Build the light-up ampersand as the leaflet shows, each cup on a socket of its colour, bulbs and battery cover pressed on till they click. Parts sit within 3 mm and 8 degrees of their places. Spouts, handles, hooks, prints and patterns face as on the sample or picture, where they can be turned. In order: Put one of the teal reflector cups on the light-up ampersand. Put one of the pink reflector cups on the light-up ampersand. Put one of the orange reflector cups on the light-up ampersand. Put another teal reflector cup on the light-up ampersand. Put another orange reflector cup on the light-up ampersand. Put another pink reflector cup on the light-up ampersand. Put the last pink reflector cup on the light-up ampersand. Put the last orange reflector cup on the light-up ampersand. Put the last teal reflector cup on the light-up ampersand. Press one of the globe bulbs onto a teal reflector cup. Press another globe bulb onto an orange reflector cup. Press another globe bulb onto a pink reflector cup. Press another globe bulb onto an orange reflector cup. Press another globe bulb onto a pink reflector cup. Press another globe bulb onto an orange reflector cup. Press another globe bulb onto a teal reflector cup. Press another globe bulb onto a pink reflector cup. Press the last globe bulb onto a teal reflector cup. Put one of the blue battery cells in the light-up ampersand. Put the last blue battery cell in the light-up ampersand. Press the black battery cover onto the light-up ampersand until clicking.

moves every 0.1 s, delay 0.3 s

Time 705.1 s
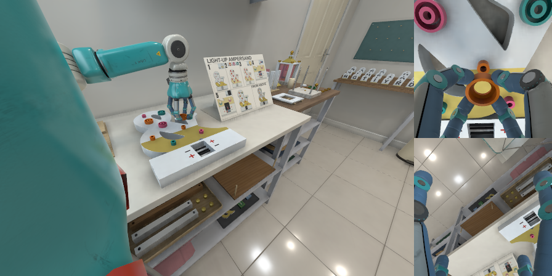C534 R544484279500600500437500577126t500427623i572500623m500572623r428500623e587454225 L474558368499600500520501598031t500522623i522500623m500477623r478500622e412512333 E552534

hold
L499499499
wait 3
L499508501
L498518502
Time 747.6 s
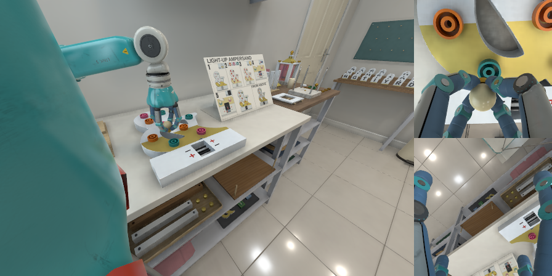C534 R544484279500600500437500577126t500427623i572500623m500572623r428500623e587454225 L467556343499600499519501598013t500513621i513500621m500486621r487500621e397510324 E552534

L500499499501500500500
hold
hold
L498509502
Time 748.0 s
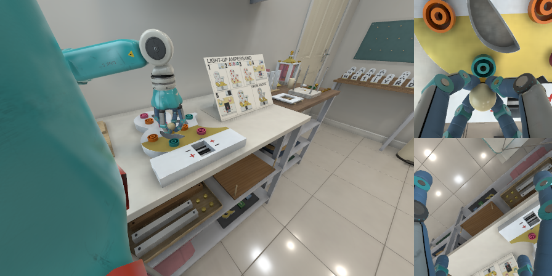C534 R544484279500600500437500577126t500427623i572500623m500572623r428500623e587454225 L469557343500600499519501598013t500513621i513500621m500486621r487500621e400511325 E552534

L498520503
L498521502
L499516500
L500511499
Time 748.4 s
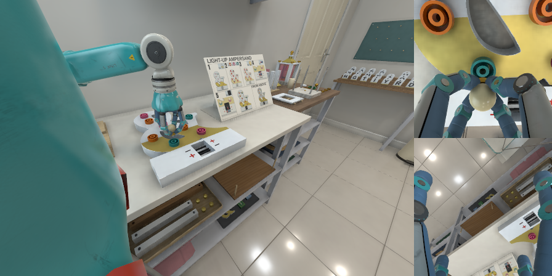C534 R544484279499600500437500577126t500427623i572500623m500572623r428500623e587454225 L469560343499600500519500598013t500513621i513500621m500486621r487500621e400512325 E552534

L499508500
L499507500
L499509500
L499509500499500500500
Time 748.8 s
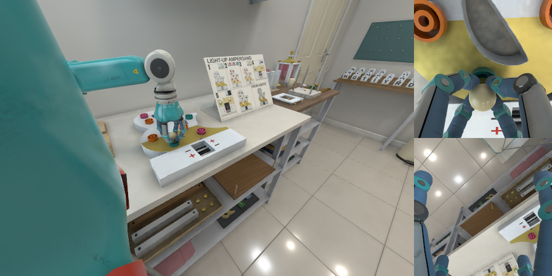C534 R544484279499600500437500577126t500427623i572500623m500572623r428500623e587454225 L469566344499600500519500598013t500513621i513500621m500486621r487500621e400514323 E552534

hold
hold
L499503500t500488493i482500490m500518490r518500490
L499498500t500500501i499500500m500501500r501500500
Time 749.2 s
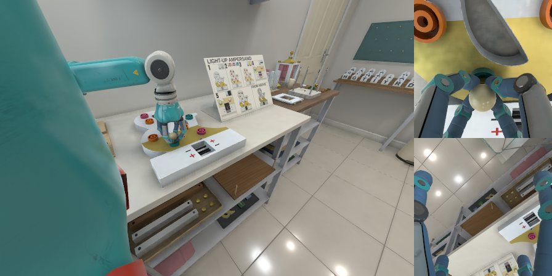C534 R544484279500600500437500577126t500427623i572500623m500572623r428500623e587454226 L469567344500600500520500598013t500512621i513500620m500486620r487500621e400514323 E552534

L499498500t500501500i501500500m500499500r499500500
Lt500502500i502500500m500498500r498500500
Lt500503499i503500499m500497499r497500499
Lt500509500i508500500m500492500r492500500
L500498499t500514501i513500501m500486501r486500501
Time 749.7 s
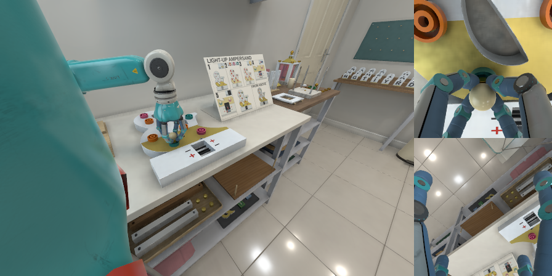C534 R544484279499600500437500577126t500427623i572500623m500572623r428500623e587454225 L469566343500600499520501598017t500515622i515500621m500484622r485500622e400514323 E552534

L500496499i511500502m500489502
L500489499t500507501r492500501
L498482500i504500501r497500501
L490476502
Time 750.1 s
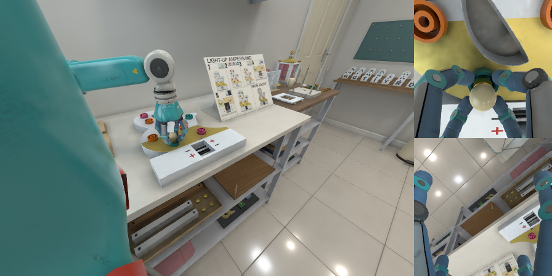C534 R544484279499600500437500577126t500427623i572500623m500572623r428500623e587454225 L469566343500600500520501598037t500525622i524500622m500475622r476500622e400514323 E552534

L479474504
L464480507
L453489509
L447495509
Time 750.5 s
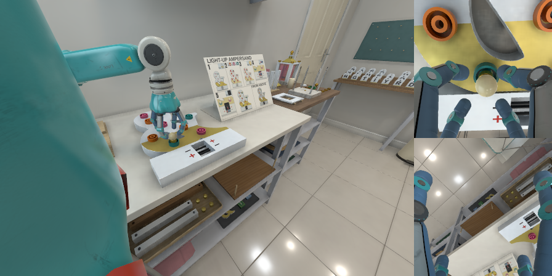C534 R544484279499600500437500577126t500427623i572500623m500572623r428500623e586454225 L466558344500600500519500598045t500529623i529500623m500471623r470500623e398511324 E552534

L446498509500500501500
L446499509
L446499509
L446499507
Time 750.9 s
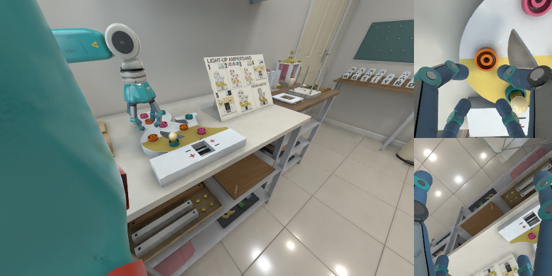C534 R544484279499600500437500577126t500427623i572500623m500572623r428500623e587454225 L446554348500600500519500598045t500529623i529500623m500471623r470500623e384501316 E552534

L446499506
L445499506
L446499506e490496474
L445499505e494506474
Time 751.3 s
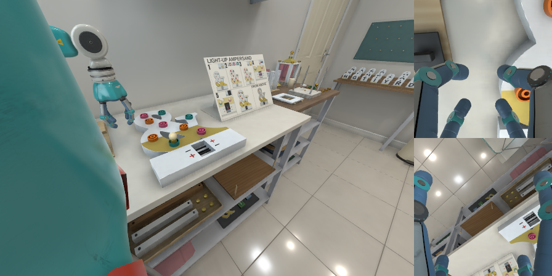C534 R544484279499600500437500577126t500427623i572500623m500572623r428500623e587454225 L422554351500600500519500598045t500529623i529500623m500471623r470500623e373495301 E552534

L445499504500501500500e497509478
L445499504e500513482
L445499503e499506486
L445501502e498499492
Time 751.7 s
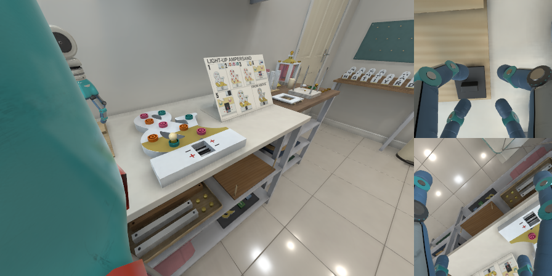C534 R544484279499600500437500577126t500427623i572500623m500572623r428500623e587454225 L398554353500600500519500598045t500529623i529500623m500471623r470500623e369494289 E552534

L445501501500500501500e499501494
L449504500e502508497
L456508500e503508501
L470512500
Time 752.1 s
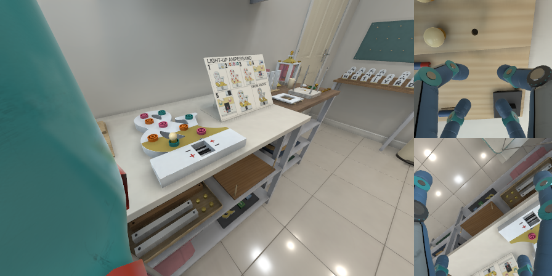C534 R544484279499600500437500577126t500427623i572500623m500572623r428500623e587454225 L374554354500600500519500598045t500529623i529500623m500471623r470500623e368496283 E552534

L482514500
L492509500
hold
hold
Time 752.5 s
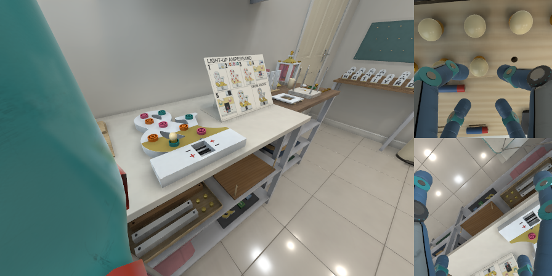C534 R544484279500600500437500577126t500427623i572500623m500572623r428500623e587454225 L358559353500600500519500598045t500529623i529500623m500471623r470500623e369499283 E552534

hold
L500508500i499500500m500501500r502500500
L501516500t500492498i489500497m500511497r512500496
L501519500t500497500i497500500m500503500r503500500
L500518500t500493498i490500497m500510497r510500497
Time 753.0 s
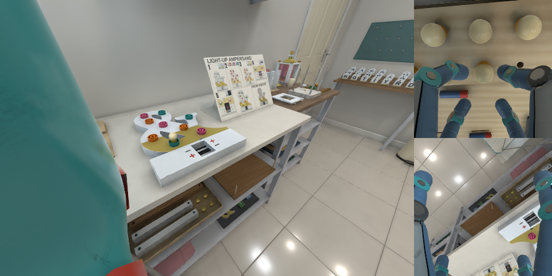C534 R544484279500600500437500577126t500427623i572500623m500572623r428500623e587454225 L356560353499600500519500598045t500529623i529500623m500471623r470500623e369500283 E552534

L500515500t500485494i478500490m500522490r522500490
L500510500t500498500i496500499m500504499r504500499
L499505500t500505502i508500503m500492503r492500503
Lt500510504i512500505m500488505r488500505
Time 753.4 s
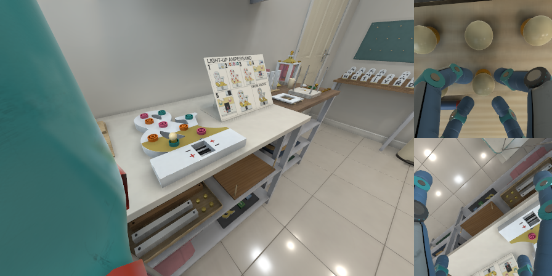C534 R544484279500600500437500577126t500427623i572500623m500572623r428500623e587454225 L357568353499600499520501598035t500525622i524500622m500477622r477500622e371503284 E552534

Lt500506502i511500504m500489504r489500504
Lt500502501i504500501m500496501r496500501
Li499500500m500500499r500500499
Li498500499m500502499r502500499
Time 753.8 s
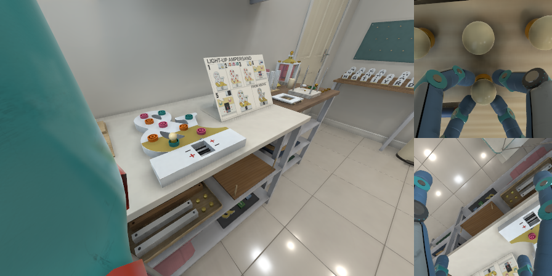C534 R544484279500600500437500577126t500427623i572500623m500572623r428500623e587454225 L356571353499600500519501598033t500524622i523500622m500477622r477500622e371504284 E552534

Lt500492500i491500500m500509500r510500500
Lt500488500i488500500m500511500r512500500
Lt500491500i491500500m500509500r509500500
Lt500492496i488500495m500511495r512500495
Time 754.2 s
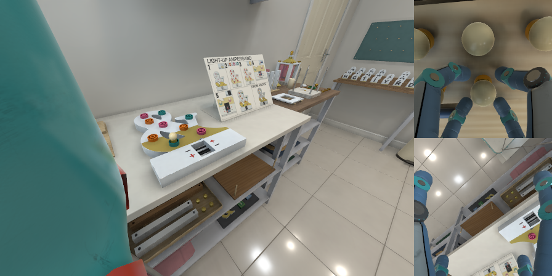C534 R544484279499600500437500577126t500427623i572500623m500572623r428500623e587454225 L356571353499600500519501598039t500526623i526500623m500474623r474500623e371504284 E552534

Lt500483490i476500485m500524486r524500485
Lt500475483i466500474m500534474r534500474
L500494500t500477484i467500474m500533475r533500474
L500486500
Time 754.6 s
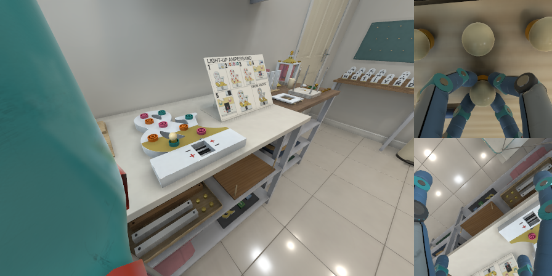C534 R544484279500600500437500577126t500427623i572500623m500572623r428500623e587454225 L356571353499600500519501598021t500517623i517500623m500482623r483500623e371504284 E552534

L505476499i469500476
L513468498e495491494
L526467497
L540474496
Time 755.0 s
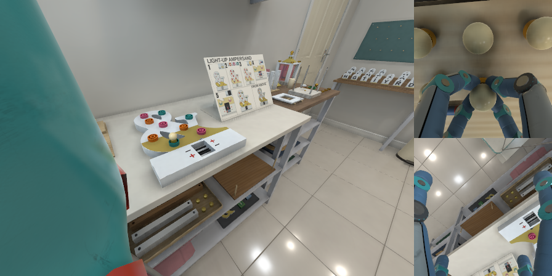C534 R544484279500600500437500577126t500427623i572500623m500572623r428500623e587454225 L357569353499600500520500598013t500513621i513500621m500486621r486500621e371503284 E552534

L550482496
L555491496
L556497496
L556499497
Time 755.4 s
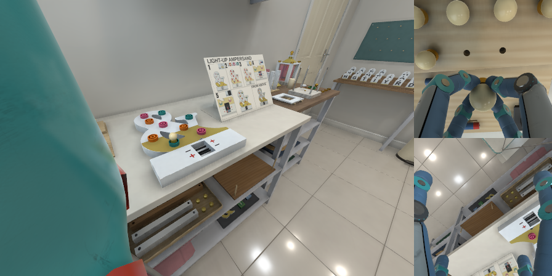C534 R544484279500600500437500577126t500427623i572500623m500572623r428500623e587454225 L367556353499600500519500598013t500513621i513500621m500486621r486500621e369500281 E552534

L556499497e509514515
L556499497
L556499496
L556498497e511505526
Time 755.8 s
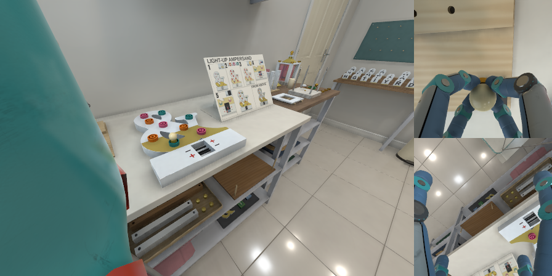C534 R544484279500600500437500577126t500427623i572500623m500572623r428500623e587454225 L391554352499600500519500598013t500513621i513500621m500486621r486500621e370502284 E552534

L556499497e511499531
L556499497e512494536
L555500496e515495538
L550501497500499499500e519502534
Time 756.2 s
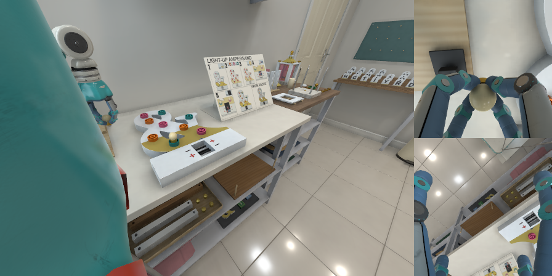C534 R544484279500600500437500577126t500427623i572500623m500572623r428500623e587454225 L416554351499600500520501598013t500513621i513500621m500486621r486500621e375507293 E552534

L541503497
L529505498
L518504499
hold
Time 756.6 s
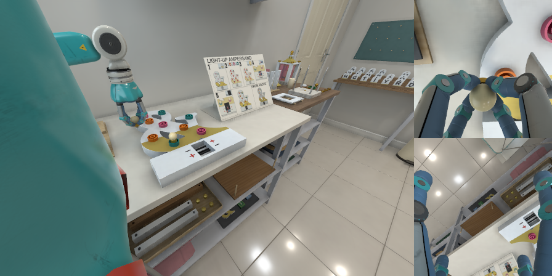C534 R544484279500600500437500577126t500427623i572500623m500572623r428500623e587454225 L440555350499600499519501598013t500513621i513500621m500486621r486500621e382506309 E552534

hold
hold
hold
L499510501
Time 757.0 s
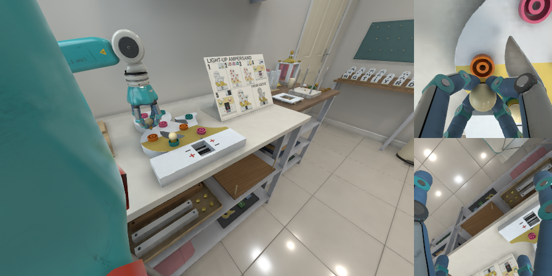C534 R544484279499600500437500577126t500427623i572500623m500572623r428500623e587454225 L449557350499600499519501598013t500513621i513500621m500486621r486500621e387508314 E552534

L498521502
L498522502
L499517501
L500512500
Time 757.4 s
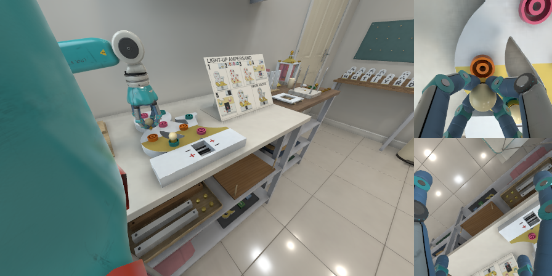C534 R544484279499600500437500577126t500427623i572500623m500572623r428500623e587454225 L449558350500600499519501598013t500513621i513500621m500486621r486500621e387509314 E552534

L500508500
L499509499
L499512500
Lt500478485i468500475
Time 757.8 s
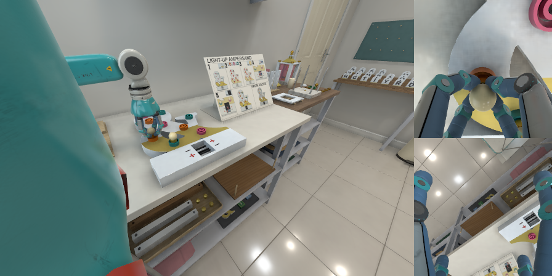C534 R544484279499600500437500577126t500427623i572500623m500572623r428500623e587454225 L448566351500600499519501598013t500513621i513500621m500486621r487500621e388511312 E552534

hold
hold
L500504499t500488494i482500490m500518490r518500490
L500499499t500501500i499500500m500501500r501500500
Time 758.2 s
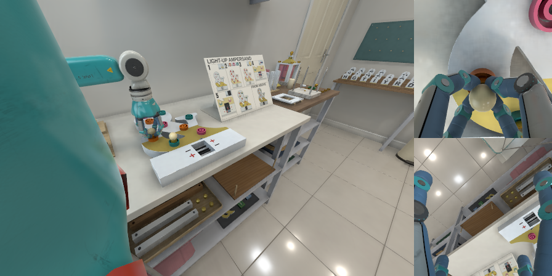C534 R544484279500600500437500577126t500427623i572500623m500572623r428500623e587454226 L448567351500600500519500598013t500512620i513500620m500486620r487500620e388512313 E552534

L500498499t500501500i501500500m500499500r499500500
Lt500502500i502500500m500498500r498500500
Lt500503499i503500499m500497499r497500499
Lt500509500i509500500m500492500r491500500
Lt500514501i514500501m500488501r487500501
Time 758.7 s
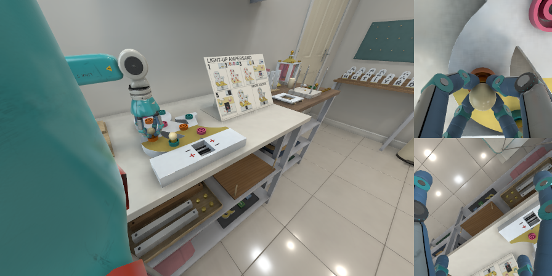C534 R544484279499600500437500577126t500427623i572500623m500572623r428500623e587454225 L448566350500600499519501598017t500515621i515500622m500484621r485500621e388511312 E552534

L499496500t500511502i512500502m500489502r489500502
L499490500
L498482500t500502501i503500501
L490476499r498500501
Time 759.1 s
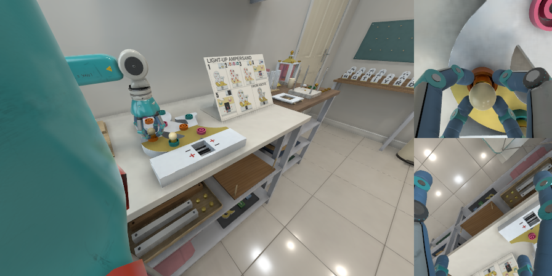C534 R544484279499600500437500577126t500427623i572500623m500572623r428500623e587454225 L448566350500600499519501598036t500525622i525500622m500476622r476500622e388511312 E552534

L478474498
L462480497e477486477
L451488497
L445495496
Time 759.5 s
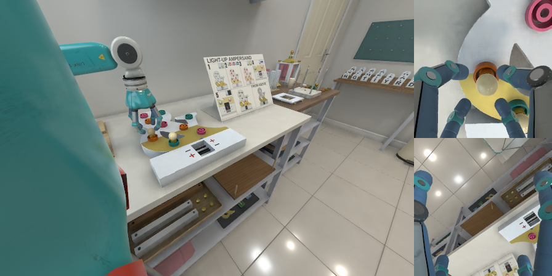C534 R544484279499600500437500577126t500427623i572500623m500572623r428500623e586454225 L445558350500600499519501598044t500529623i529500623m500471623r471500623e386508312 E552534

L444498497
L444499497
L445499497
L445499498500501501500
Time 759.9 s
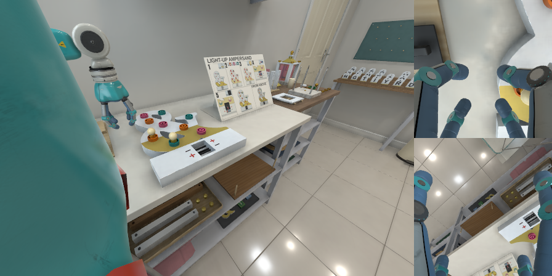C534 R544484279499600500437500577126t500427623i572500623m500572623r428500623e587454225 L424554349500600500519500598045t500529623i530500623m500471623r471500623e375502300 E552534

L444499498e495502471
L443499498e499508474
L444499498e502512479
L444499498e500505484
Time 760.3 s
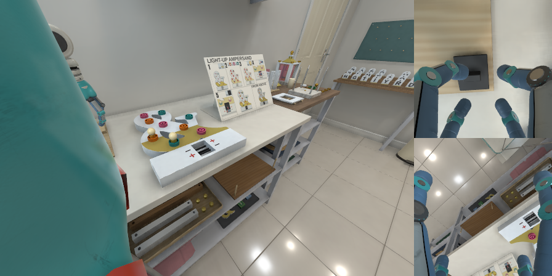C534 R544484279499600500437500577126t500427623i572500623m500572623r428500623e587454225 L400553348500600500520500598045t500529623i530500623m500471623r471500623e368496285 E552534

L445500498e498497489
L444500498e499498494
L445501498e501503499
L448504498e501503503
